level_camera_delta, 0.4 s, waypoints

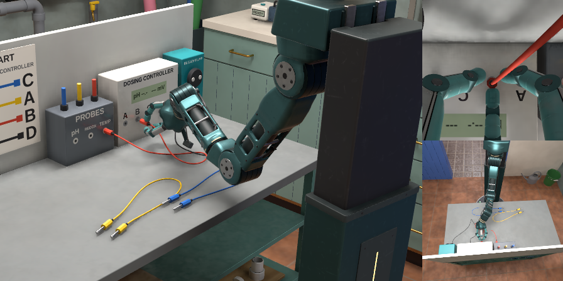R -147 780 1949, -66 50 56, -75 -43 -50, 21, tips 0 -19 152, 17 10 152, -16 9 153. Base. Camera 849, 2 39 92, 100 -4 0

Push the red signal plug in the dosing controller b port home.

R500500500500500500491t500507500i493496501m500500499 B500500500
